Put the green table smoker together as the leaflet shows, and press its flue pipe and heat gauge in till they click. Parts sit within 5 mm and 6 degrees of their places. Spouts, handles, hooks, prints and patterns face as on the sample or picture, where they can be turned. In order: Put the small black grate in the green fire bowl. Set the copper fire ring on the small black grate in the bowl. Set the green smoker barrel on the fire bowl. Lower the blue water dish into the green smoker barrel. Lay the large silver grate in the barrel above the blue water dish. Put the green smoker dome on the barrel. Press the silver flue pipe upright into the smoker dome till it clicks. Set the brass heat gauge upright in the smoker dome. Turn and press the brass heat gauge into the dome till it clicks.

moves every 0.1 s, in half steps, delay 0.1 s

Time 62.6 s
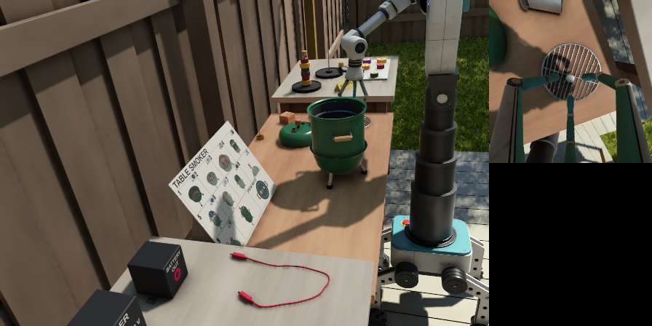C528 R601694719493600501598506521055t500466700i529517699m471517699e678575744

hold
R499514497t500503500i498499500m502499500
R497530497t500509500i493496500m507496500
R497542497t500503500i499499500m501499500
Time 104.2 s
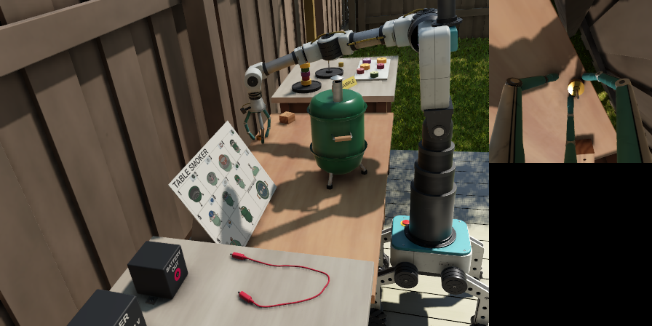C528 R490709705499600503481497598055t500466699i529517700m471517700e577613703

Rt500513497i485491496m515491496
Rt500523494i472484490m528484490
Rt500529491i465480485m535480485
Rt500516494i468486487m532486487
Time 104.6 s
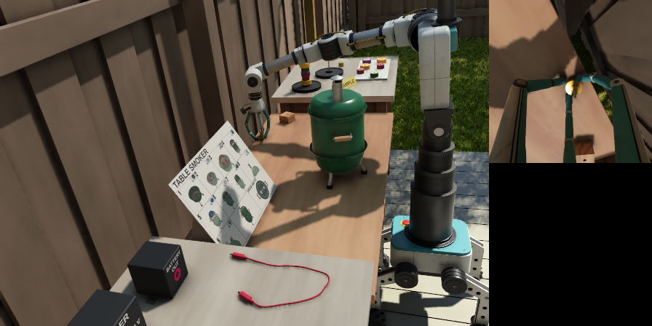C528 R490709705499600503481497598026t500486695i521506697m479507697e577614703

Rt500487506i501507503m500506503
R503494499t500484507i501509503m500507503
R503480499491504501500t500484506i500510503m501508503
R505466498482508502500t500494502i499506501
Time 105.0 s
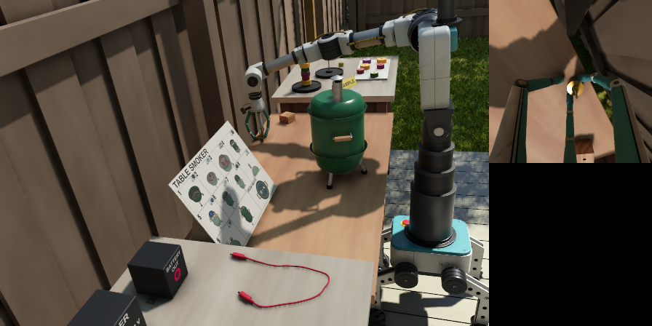C528 R490709705499600503481497598039t500475700i523513700m477513700e577613703

R509454493471514505500t500501500i498502500m502502500
R517450483464518506500t500505498i498500499m503500499
R526462467458520506500i497499499m503499498
R534478450455522508500i497498499m503498498
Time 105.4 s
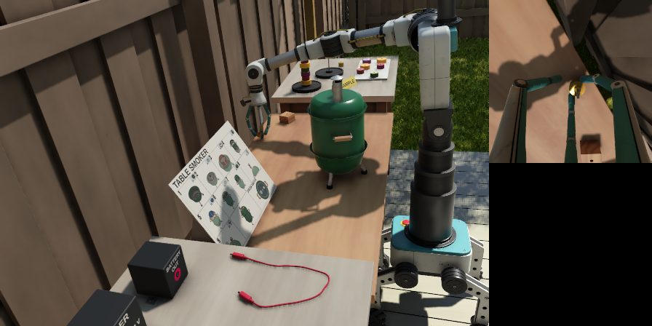C528 R491703703496599488488511599041t500474700i523516701m478516701e581613708

R540490440455522508500i497497499m503497499e564530560
R545496433453522507500i496497498m503497499
R546498429453522507500i496497498m504497499
R548502428453522507500i496497499
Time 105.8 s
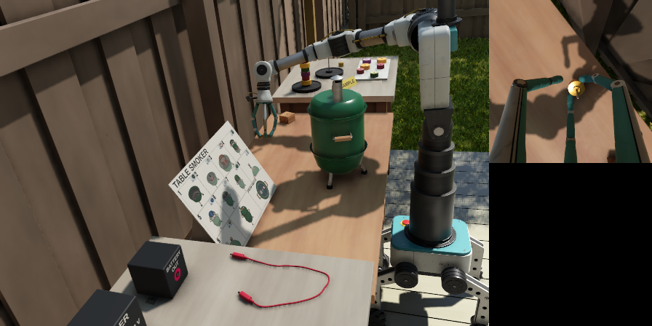C528 R496701692490593465498535594039t500475700i522514700m477513700e591616718

R548504428453522507500i496498499
R548504428453522507500i496498499
R547504427453522507500m505498499
R547504427453522507500i495499499m505498498
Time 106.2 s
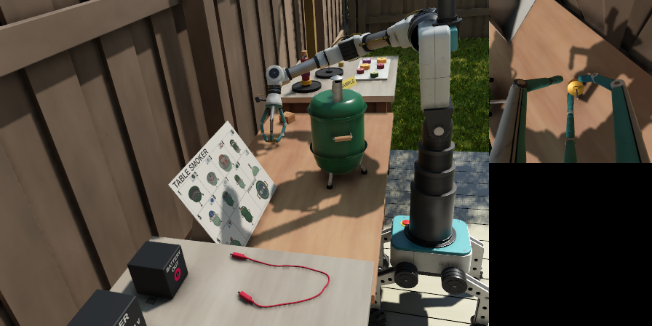C528 R503701679481581445507557582038t500475700i522512699m478513700e603624726

R547504427453522507500i495499499
R547506425453522507500m505498498
R547506425453522507500
R547506425453522507500i494499499m506499499
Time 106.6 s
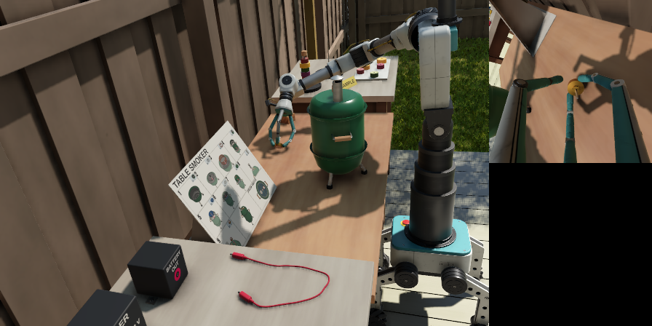C528 R509701667471564429514576563037t500475700i522512699m478512699e616635729

R547506427455522508500
R544508428457520508500
R538506439464518506500
R532506452471514505500i493499499
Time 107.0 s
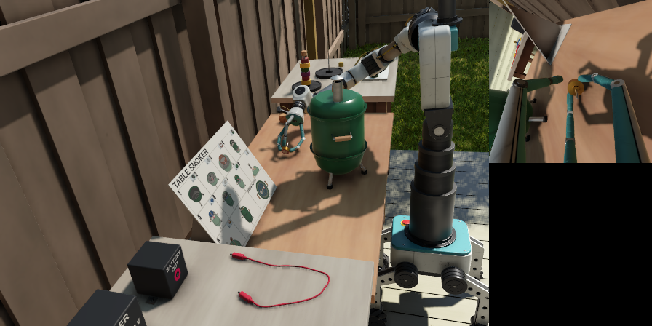C528 R516701655460544420516590541037t500475700i522512700m478512699e629646728

R519502469480510504500
Rm507499500
hold
hold
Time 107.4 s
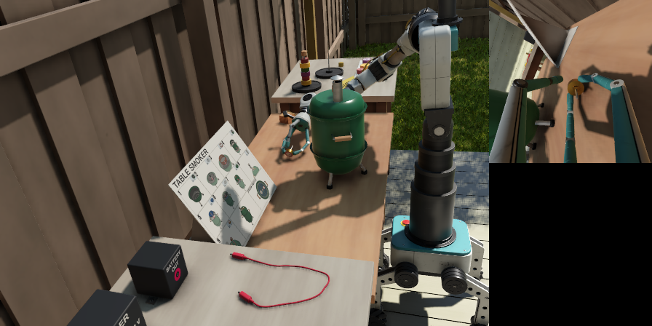C528 R518702650455535418517594530037t500475700i522512700m478512700e637653726

Ri493499498m507499498
Rm508499498
Ri492499498
Rm508499498
hold
R501498496m508498497
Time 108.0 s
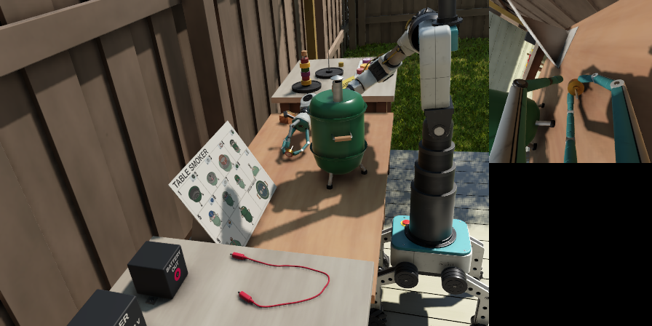C528 R518702650454534418517594530037t500475700i522512700m478513700e637653725

hold
hold
hold
R501502498i491498498
R501506498
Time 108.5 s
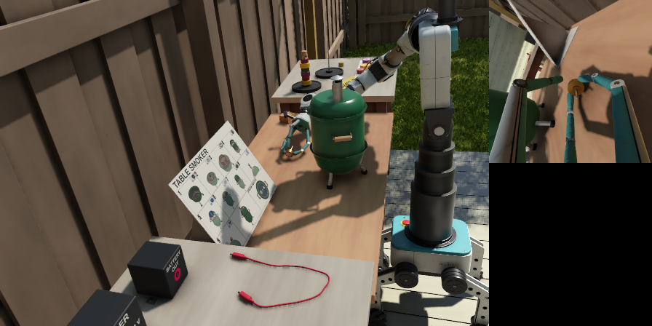C528 R518702650454534418517594530037t500475700i522512700m478512699e637653725

R501510498m509498498
R501512498
hold
hold
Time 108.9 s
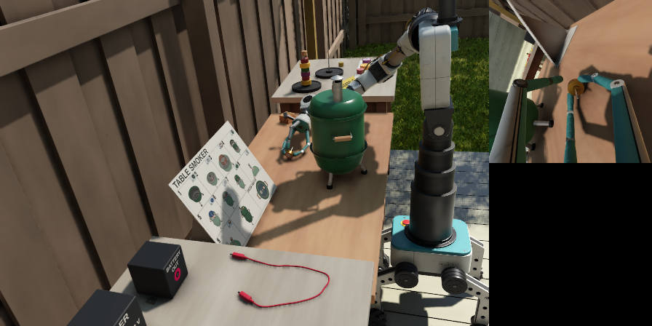C528 R518703650455534418517594530037t500475700i522512700m478512699e637654725

Ri490498498
hold
hold
Rt500494500i496502498m504501499
Rt500491500i500505498m500504499
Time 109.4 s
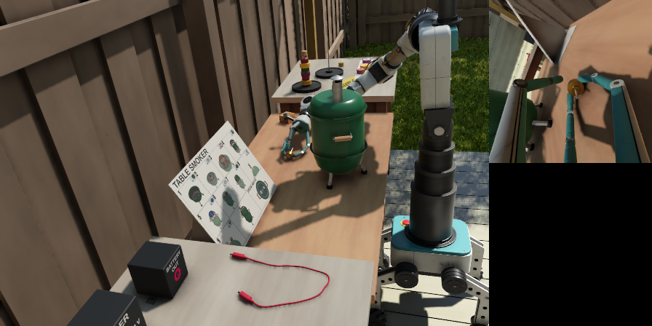C528 R518704650454534418517594530037t500475700i522512700m478512699e637654724

Rt500493500i501505498m499505499
Ri502505500m498504500
Ri503503500m497503500
Ri505501501m497502500
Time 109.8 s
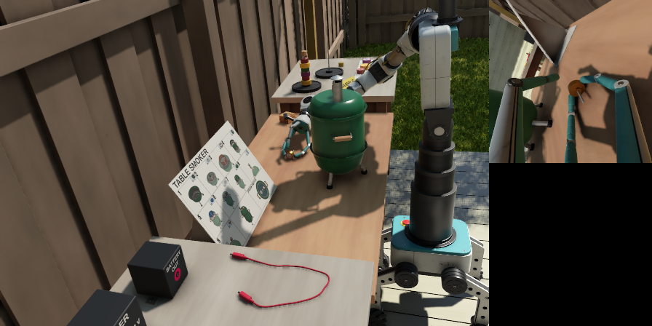C528 R518704650455534418517594530049t500467700i524517698m476517699e637654724

Ri504499502m496500501
Ri503499501
R501496496505500498500e492484512
R500494494513500492500e484468522
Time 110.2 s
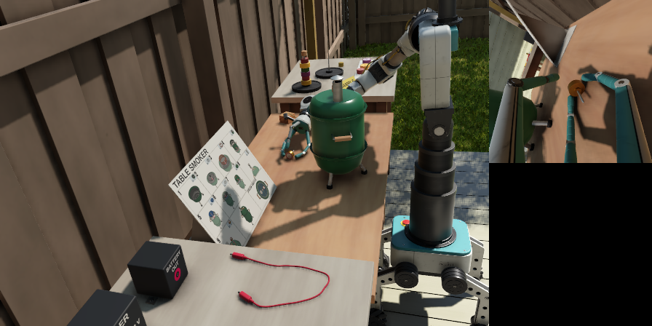C528 R518704650455534418517594530054t500467700i528517699m471517700e637654724

R500490494524500487500
R499490491534500482500
R497488490541500478500
R496488488545500475500
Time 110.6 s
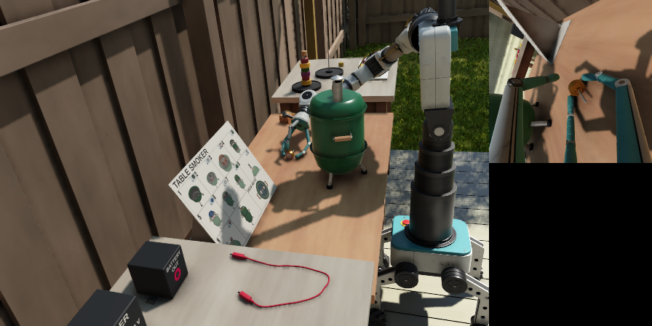C528 R518704649457547423523588541054t500467700i529517699m471517700e633648729

R495490490547500474500
R495490490547500474500
R496490488547500474500
R495492490547502474500
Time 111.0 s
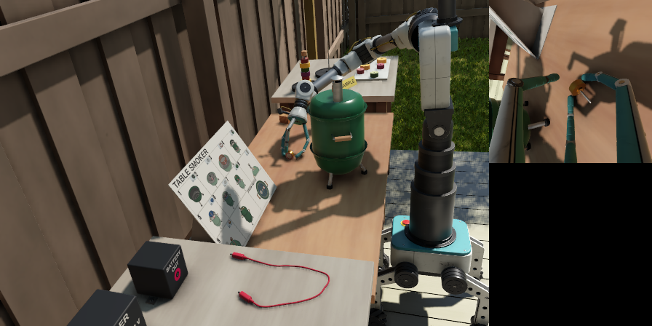C528 R518704648466570437534571561054t500467700i529517699m471517700e621632733

R494494487547502474500
R493494489547500474500
R493496489548500472500
R491496488548500472500
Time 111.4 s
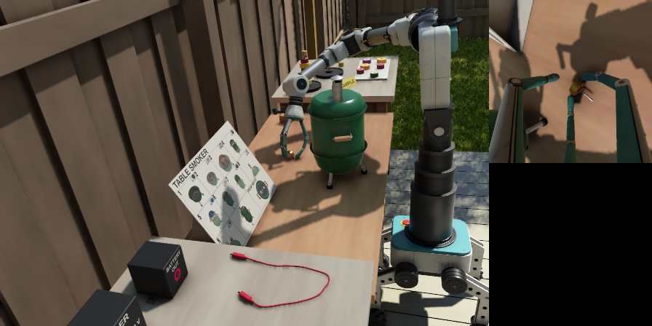C528 R518705648476587457542549576054t500467700i529517699m471517700e606619730

R492498487549500475500
R492498487549500475500e401446419
R495500485549500475500e404452410
R495500485547500474500e410460401
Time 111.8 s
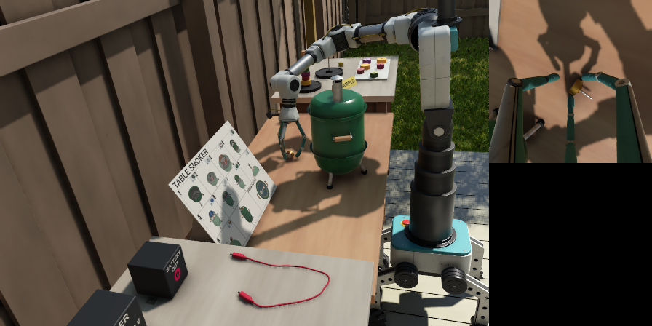C528 R517706647490598481547521585054t500467700i529517699m471517700e590610719

R495504485547500474500
R495504485546500476500
R494504487541500478500
R496502488536500483500
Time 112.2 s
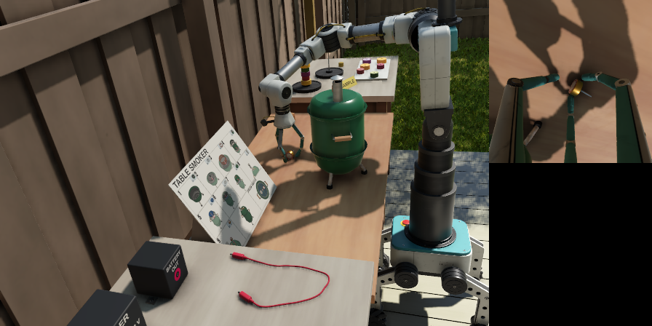C528 R517707647504600506548493587054t500467700i529517699m471517700e576604703

R499502491525500488500
R500500494515500493500
hold
hold
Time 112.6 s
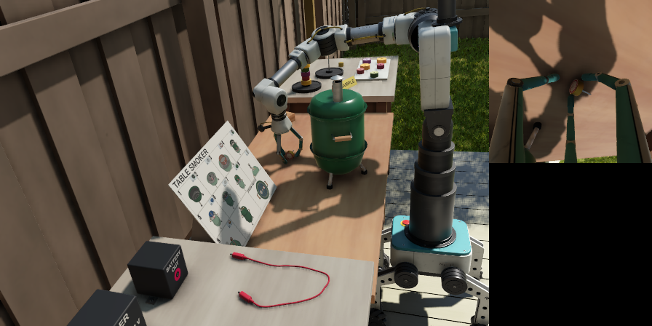C528 R517707647511598519548478585054t500467699i529517699m471517700e569604691

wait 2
Rt500505500i496498500m504497500
hold
Rt500505500i496497500m504497500
Rt500505500i496497500m505497500
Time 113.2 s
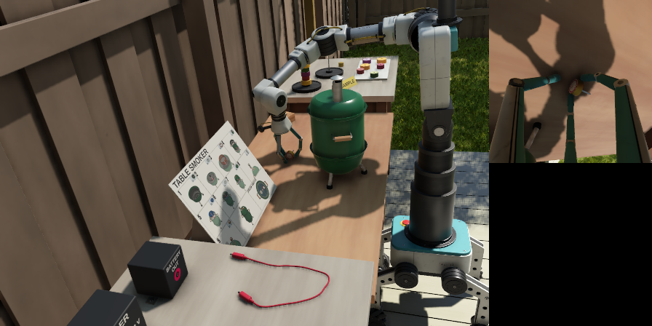C528 R517707647511597520547477585049t500469699i527516699m474516700e569604690

Ri496498500
Rt500503499i495497499m505497499
Rt500508498i488494497m512493496
Rt500512496i483490494m518490493
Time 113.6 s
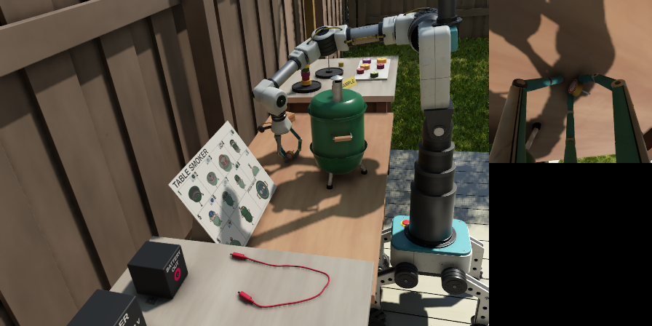C528 R517708647511597520547477585038t500476699i523513699m478512700e569604690

R501484498t500508497i485493495m516493495
R501458498t500493502i499504501m500505501
R503426497495500502500t500490504m500508502
R507400498490498503500i498506502m500508502
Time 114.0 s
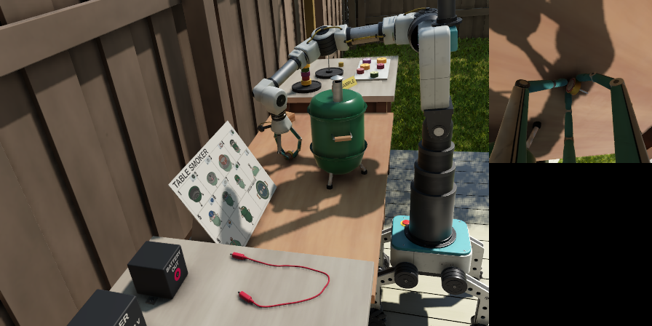C528 R517706647511597520547477585029t500483697i522508699m479507699e569603690

R513382498481496506500
R517368495470492508500i497501500m502501500
R521358495460490511500i497500499m503499499
R525354494456490512500i496499499
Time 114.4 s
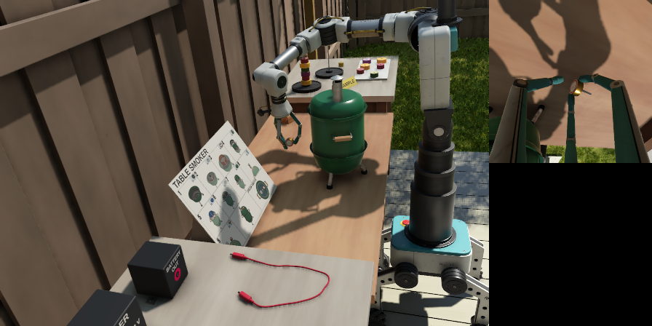C528 R518692647509599514547484587039t500476700i522514701m477515701e573594699

R525350494453490513500i496499499m504498499
R525352494453488513500i496499499m504498499
R523352493453488513500i496498498e574482579
R525354494453488513500m505498498e574488572
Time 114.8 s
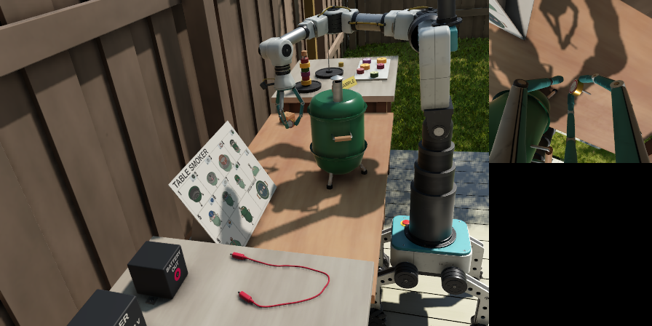C528 R521666644500599487541512590038t500476700i522514701m477514700e585589715

R526354492453488513500i496498498m505498498
R526354492452488515500m505498498
R524356491451488513500i495498499m505498499
R524358491451488513500m505498499
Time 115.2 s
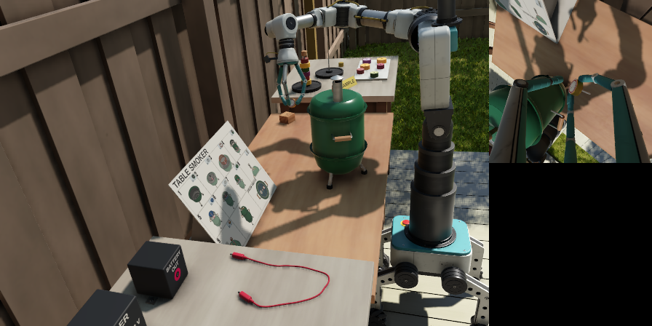C528 R525643641495592462533538587037t500476700i522513699m478513699e596587726

R532364486451488513500i494498499
R546376476452488515500m506498499e556522539
R566394462452490515500
R585414449452490515500i494499499
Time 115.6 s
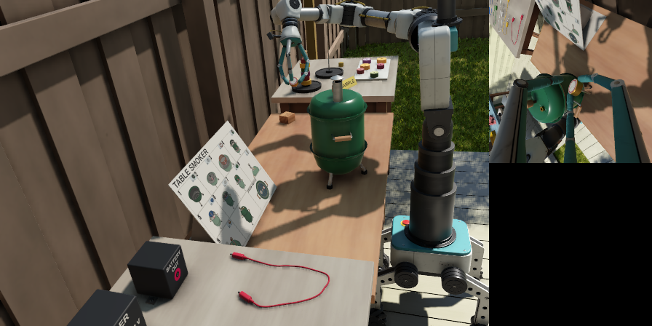C528 R528623639492581441525559577036t500476700i522512699m478512699e605590732

R599432439451488513500
R608440432451488513500i493499499
R612446429451488513500m507499499e575560533
R614448428453488513500
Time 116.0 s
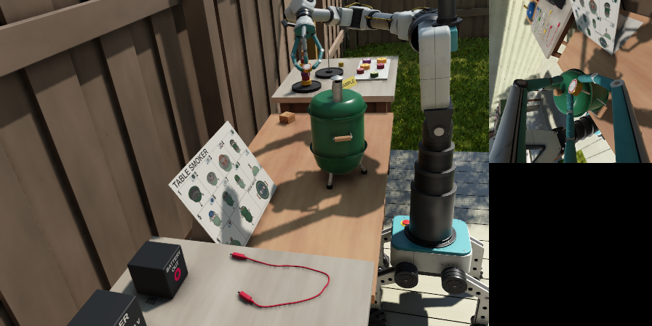C528 R543607628490559420514580558036t500476700i522512700m478512700e615597738

R601478436453488513500m507499498
R574526452453488513500i493499498
R544566471456488512500i492499498m507499498
R520580486463492510500m508499498
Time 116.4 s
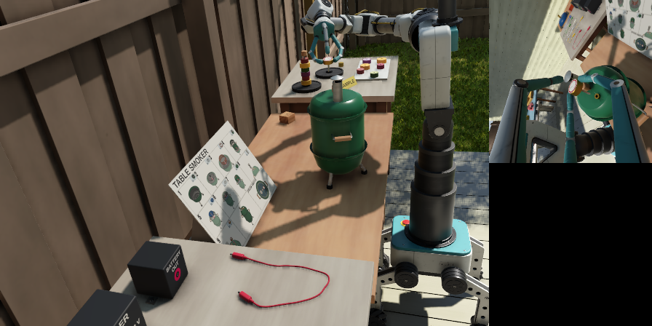C528 R560601617492536407504593536036t500476700i522512700m478512700e626607742

R509568493474494508500
R504542495
hold
hold
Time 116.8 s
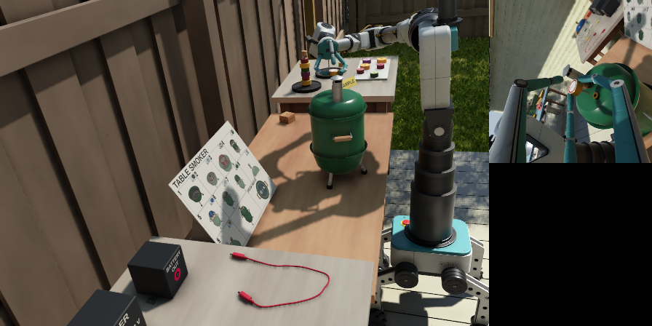C528 R562611616494520402499598520036t500476700i522512700m478512699e633622741

Ri492498498m509498498
hold
R501498496500500500500i491498498
R501502496
R500506494503500499500
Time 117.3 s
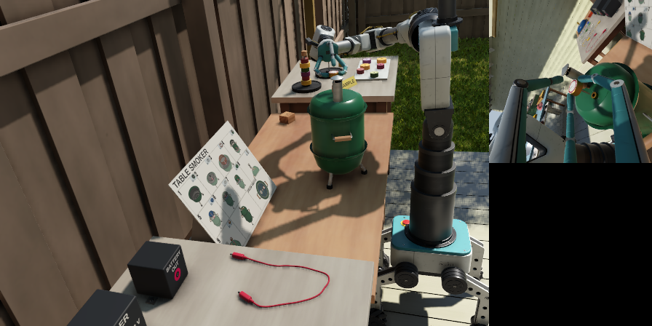C528 R562612616494519402498598519036t500476700i522512700m478512699e633623740

R498512493503500497500
R498516493m510498498
R500518494
R501520496
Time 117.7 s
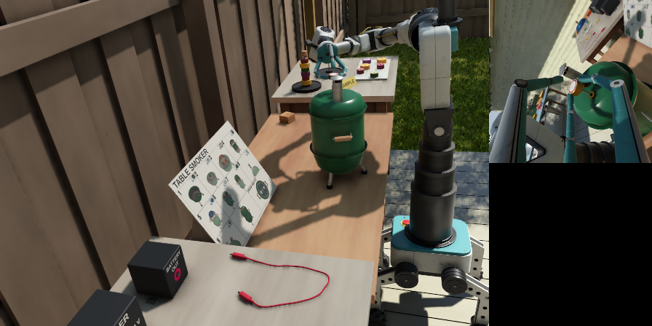C528 R562615615495520402499598520036t500476700i522512700m478512700e632623740

R501522496i490498498
R501526496
R501528496
R503530497m510498498e513506500
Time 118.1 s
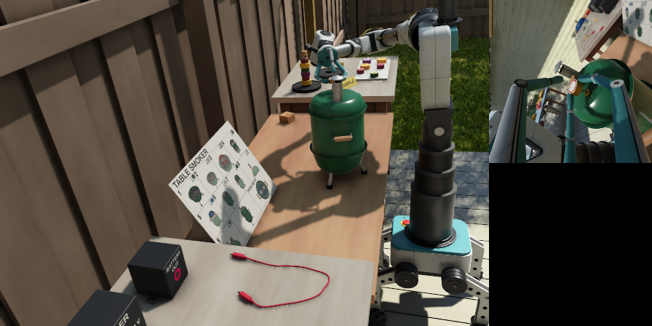C528 R562618615495520402500598520036t500476700i522512700m478512700e633625740

R503524497m511498498
R501516496
Ri490498497
Ri489498497
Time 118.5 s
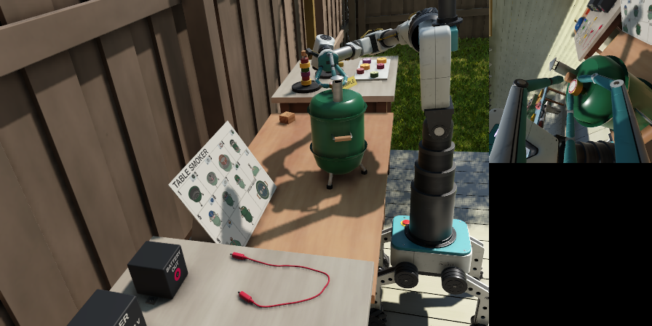C528 R562622615495520402500598520036t500476700i522512700m479512700e634626740

hold
hold
Rt500497500i492499497m509500497
Rt500492500i497502498m504503498
Ri498503498m502504498
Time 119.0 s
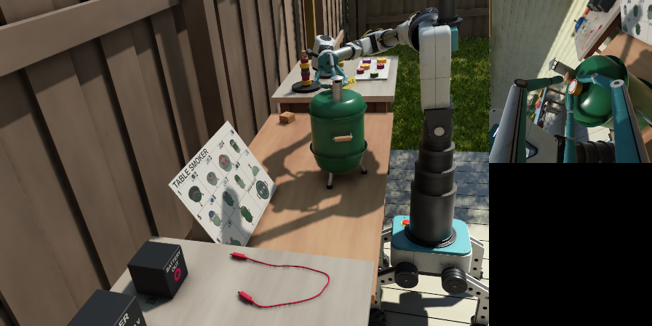C528 R562623615495520402500598520037t500475700i522512699m478512700e634626740

Ri499503499m502503498
Ri499502500m501502499
Ri500502500m500502500
R503496499503500499500i501502500m499502500
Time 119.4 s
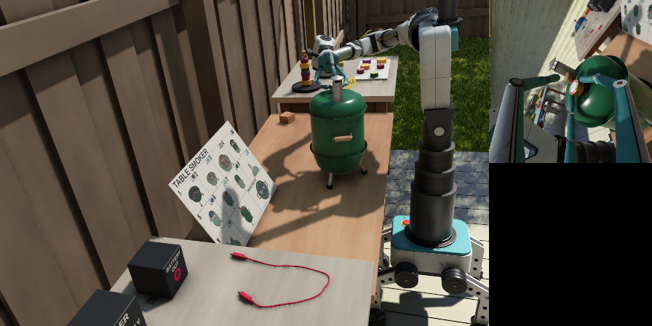C528 R562622615495520402500598520045t500468700i523515698m477515698e634626740

R503484499508504496500i502501500m498502500
R503470497517506493500i503500501
R504458495527510490500i503499501m497499501
R503454492534514487500m497499501
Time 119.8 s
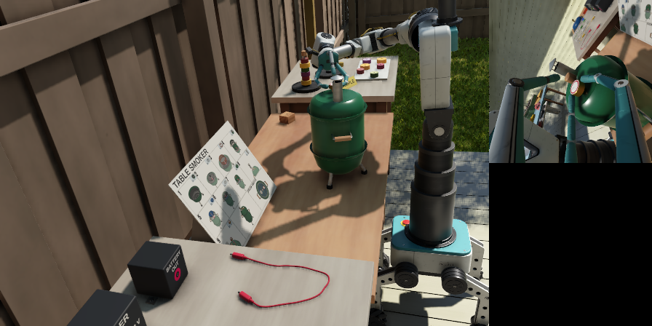C528 R562621615494524403502597523048t500468700i525516699m475517698e634623741

R503458492539518484500i501500500
R503466491542518483500i501500500
R503476491542518483500
R501482490544520484500
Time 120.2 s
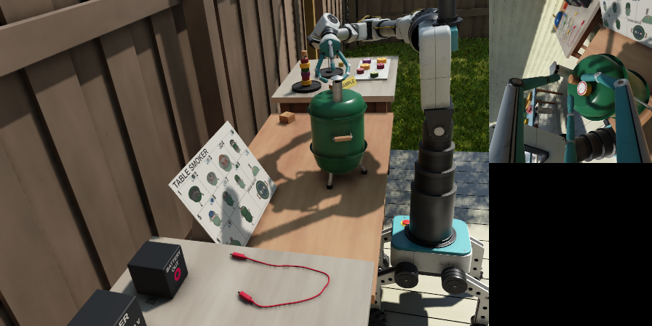C528 R562616615489543410512590541050t500468700i527516699m473516699e628609742

R501488490544520484500
R501488490544520484500
R501490490545520482500e446398473
R500490489545520482500e444396466
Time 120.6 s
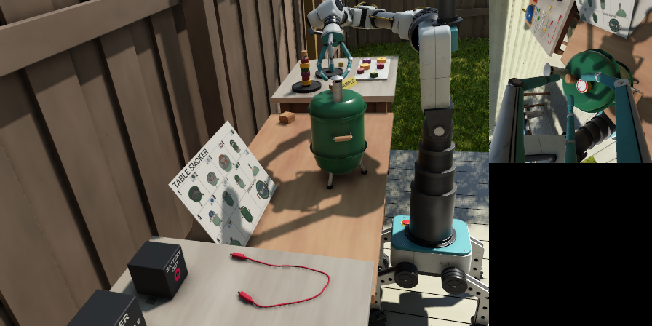C528 R562615615485563424525577559051t500468700i527516699m473516699e620594740

R500490489545520482500
R500492487544520484500
R500492489544520484500
R502492488544520484500
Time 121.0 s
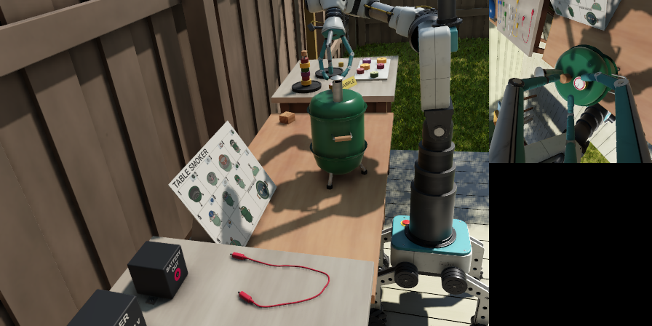C528 R562615615485581443539558572051t500468700i527516699m473516699e609577733

R500492487544520484500
R500494487544518484500
R498494487542518483500
R498494487542518483500
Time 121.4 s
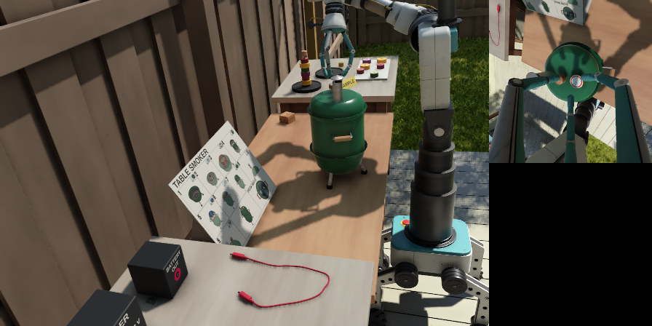C528 R562615615489593465551536578051t500468700i527516699m473516699e600563722

R498494487542518483500
R500496487541518485500e463432411
R500496487534516487500
R500496489529512491500
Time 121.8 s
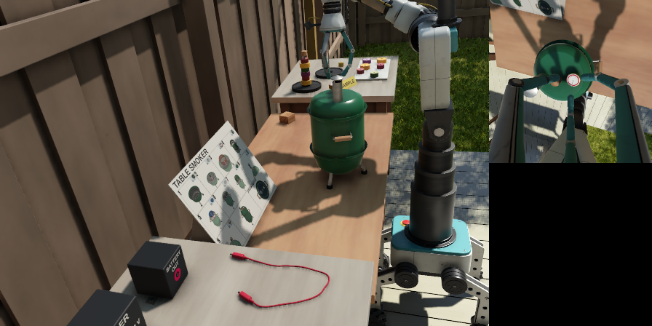C528 R562615614496599488561512578051t500468700i527516699m473516699e592551707

R500498494517508493500
R501498496510504497500
hold
hold
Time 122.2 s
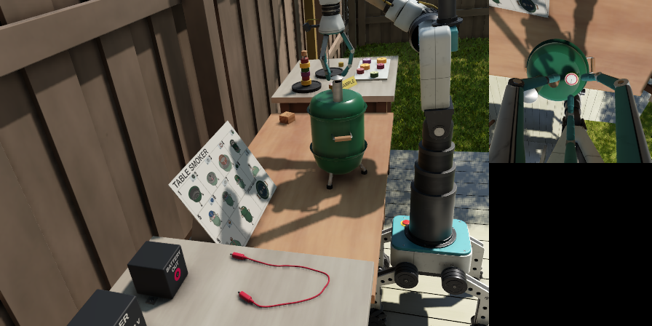C528 R562615614500600499566501575051t500468700i527516699m473516699e589546699

hold
hold
R501512498t500501500i499500500m500499500
R500526500t500507498i492495498m508495498
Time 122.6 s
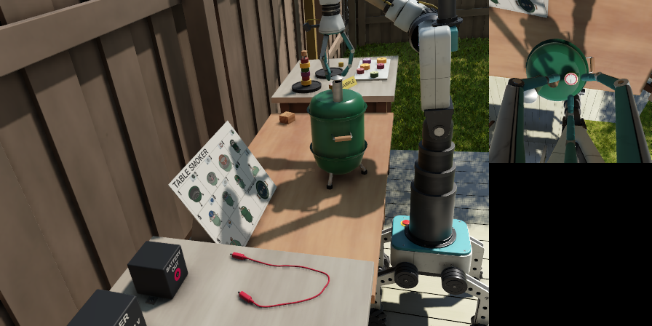C528 R562615614500600500566500575051t500468700i527516699m473516699e589546699

R502536501t500502500i498499500m501499500
R501540498t500504499i495497499m504497499
R501538498t500499501i502501501m498501501
R503536497
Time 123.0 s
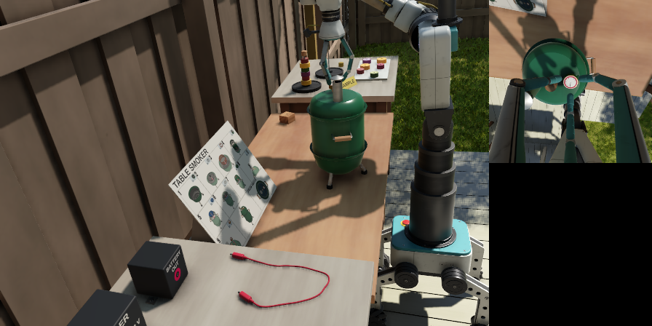C528 R562621615500600500566500575040t500473699i522513698m477513698e588548699

R503526497t500498501
hold
hold
hold
